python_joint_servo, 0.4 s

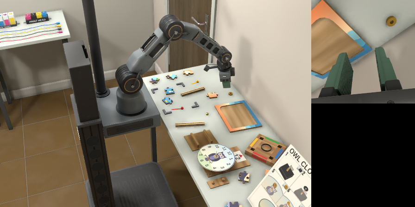R joints -1 38 95 0 35 31, 592 13 134, 21 1 -98, 49 87 11, 36. Torso joints 527. Base. Camera -224 -1431 1265, 22 76 -61, 95 -30 -3
arm.servo_j([-0.023, 0.655, 1.656, 0.007, 0.614, 0.539])
arm.gripper.move(0.036)
torso.move(0.527)
base.move(0.000, 0.000, 0.000)

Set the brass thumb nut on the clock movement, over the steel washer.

arm.servo_j([-0.108, 0.861, 1.293, 0.003, 0.918, 0.090])
base.move(0.000, 0.000, 0.001)
